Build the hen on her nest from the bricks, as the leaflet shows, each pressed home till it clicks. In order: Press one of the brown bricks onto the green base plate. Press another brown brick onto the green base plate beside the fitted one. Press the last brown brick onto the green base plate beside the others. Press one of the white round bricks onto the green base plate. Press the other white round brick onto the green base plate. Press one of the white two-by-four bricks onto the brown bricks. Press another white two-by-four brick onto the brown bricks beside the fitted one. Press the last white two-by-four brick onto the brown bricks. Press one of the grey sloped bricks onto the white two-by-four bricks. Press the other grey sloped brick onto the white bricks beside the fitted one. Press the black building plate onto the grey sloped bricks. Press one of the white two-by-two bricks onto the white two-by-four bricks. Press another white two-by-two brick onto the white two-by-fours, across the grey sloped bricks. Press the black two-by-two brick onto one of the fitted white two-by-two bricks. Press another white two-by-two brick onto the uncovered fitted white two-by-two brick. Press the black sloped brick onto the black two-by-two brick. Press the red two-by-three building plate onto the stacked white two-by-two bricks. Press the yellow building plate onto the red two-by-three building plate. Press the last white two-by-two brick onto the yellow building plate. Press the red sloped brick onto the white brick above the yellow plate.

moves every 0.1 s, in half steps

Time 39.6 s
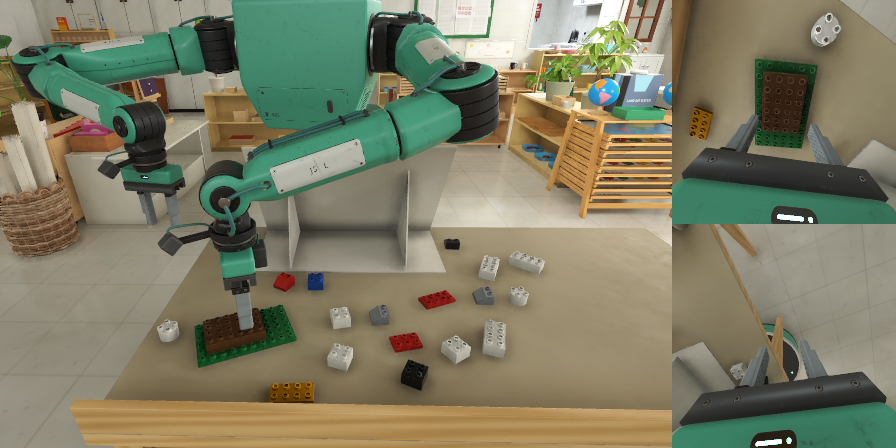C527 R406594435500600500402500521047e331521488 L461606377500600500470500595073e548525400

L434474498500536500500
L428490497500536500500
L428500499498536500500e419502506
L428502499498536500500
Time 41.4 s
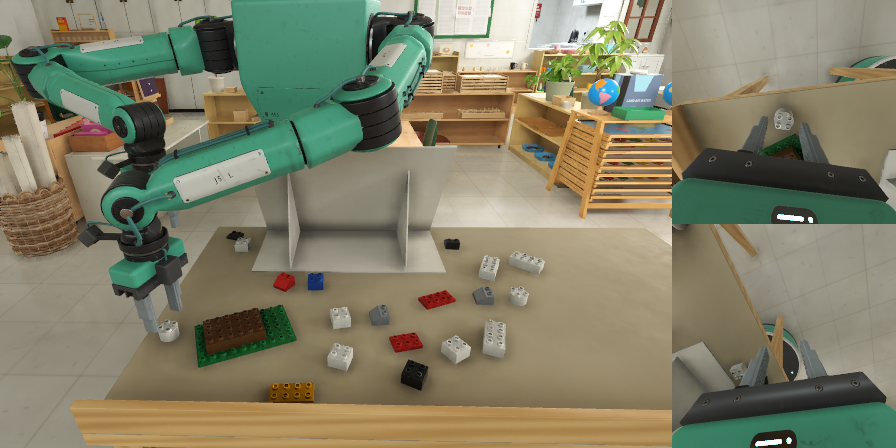C527 R406594435500600500402500521047e331521488 L427610376500600500531500595046e512531406

L504530502
L502522502
L502516502
hold
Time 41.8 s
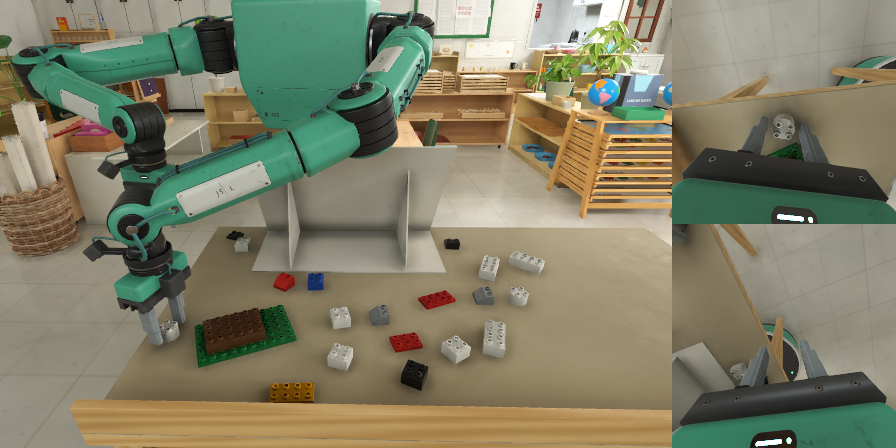C527 R406594435500600500402500521047e331521488 L427616376500600500530500595046e511533407

hold
L502498502500500500471
hold
hold
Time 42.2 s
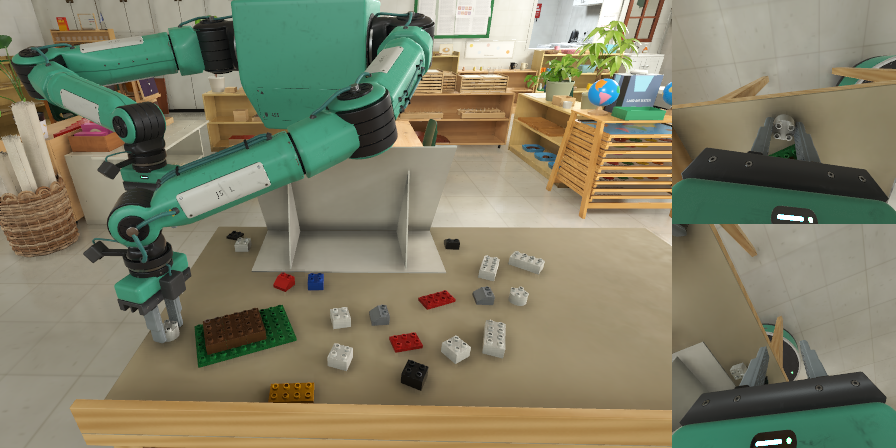C527 R406594435500600500402500521047e331521488 L427616376500600500531500595030e511533407

hold
hold
hold
L508472503500494500500
L519446507500486500500
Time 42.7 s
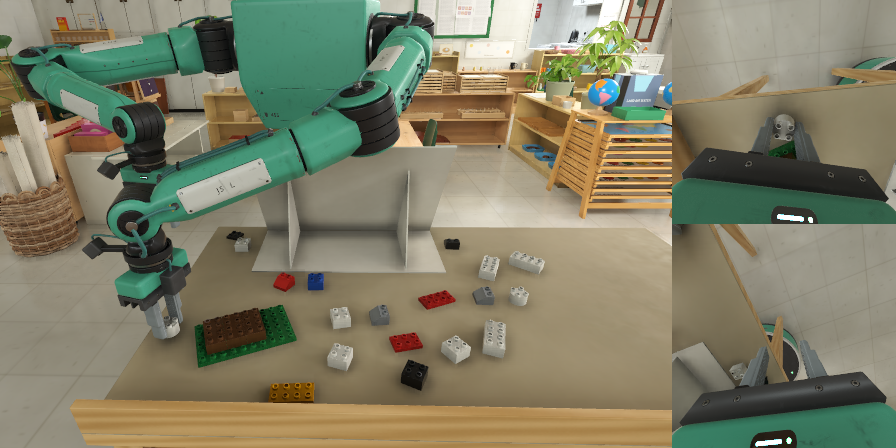C527 R405594435500600500402500521047e331521488 L428612376500600499527501596030e512532407

L549442514500476500500
L576454524502468500500e586470475
L595466528502464500500e602472477
L603478531502464500500e603480483
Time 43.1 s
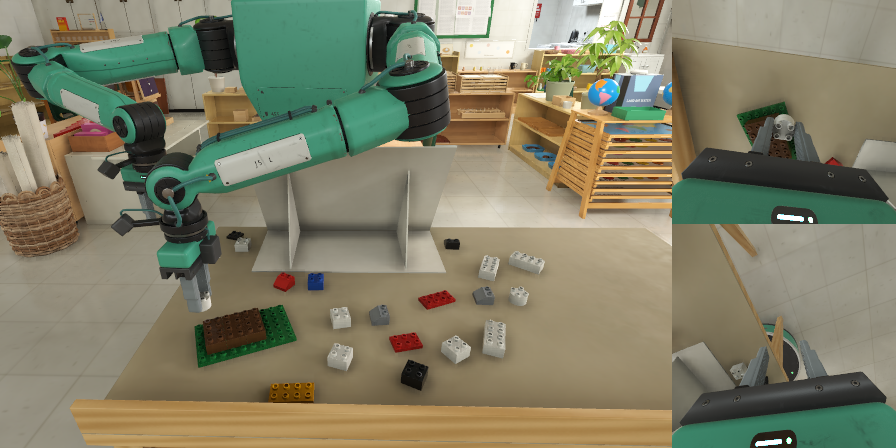C527 R406594435500600500402500521047e331521488 L444603381500600499504501600030e530525401

L605488534502464500500e604490491
L603494533502464500500e599496499
L597506533502464500500e590498504
L587518529500466498500e578506508
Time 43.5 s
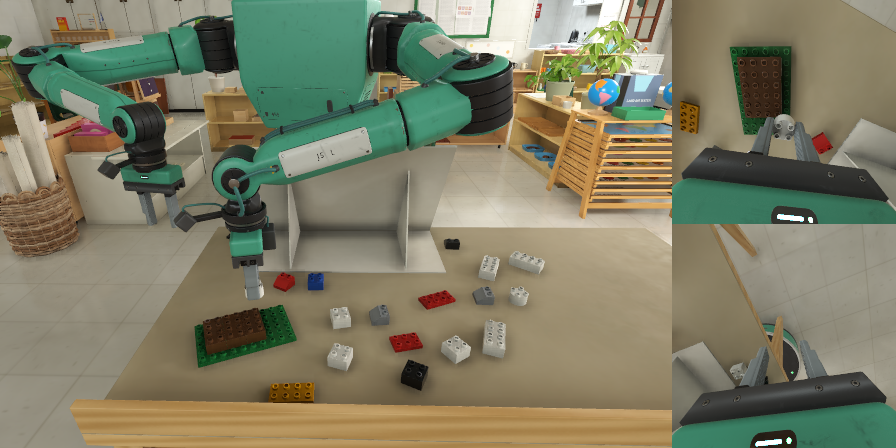C527 R406594435500600500402500521047e331521488 L463603387499600500480500598030e552523400

L560530520500472498500e549514508
L531536510502478500500
L511524505502488500500
hold
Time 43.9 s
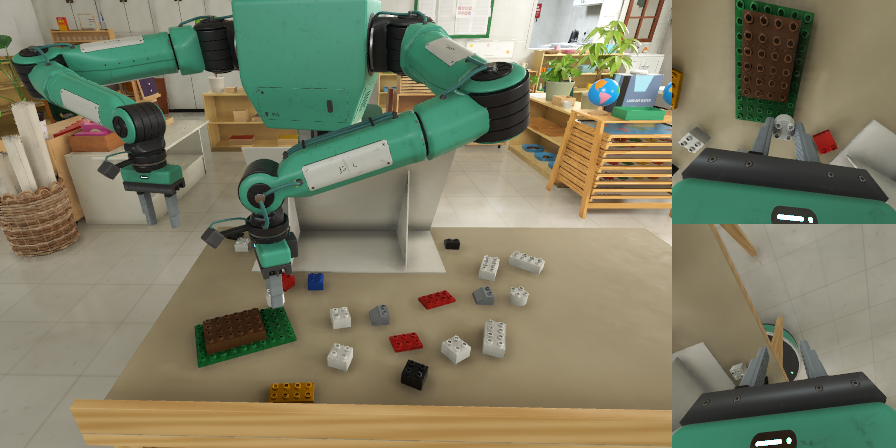C527 R406594435500600500402500521047e331521488 L471610389500600500464500593030e559526402

hold
hold
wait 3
L500508500498498500500
L500518500
